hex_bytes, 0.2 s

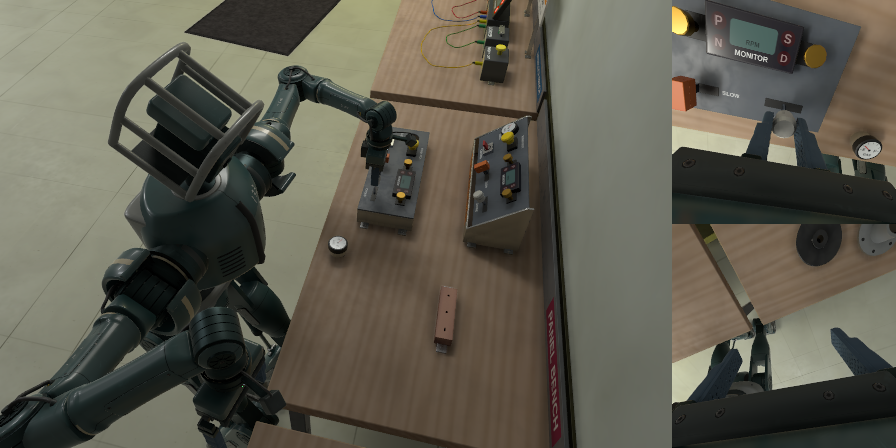R -145 783 336, 1 100 -1, -40 0 -92, 110. L 116 987 1090, 0 100 0, -23 0 -97, 26. Base. Camera 1107, 0 73 68, 100 0 0

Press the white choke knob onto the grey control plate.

8008008008008008000007FF7FD81A800800800FD3800800800
